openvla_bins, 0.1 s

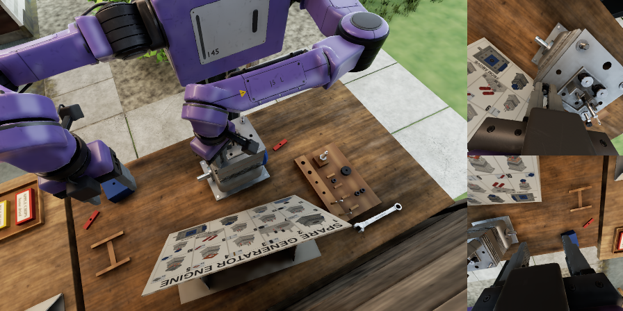R -235 66 442, 4 46 89, -91 39 -16, 60. L -38 10 579, 4 46 89, 62 -71 34, 12. Base. Camera 1539, -4 -46 -89

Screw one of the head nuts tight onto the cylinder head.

128 128 128 128 128 128 164 128 128 128 130 148 166 0 128 128 128
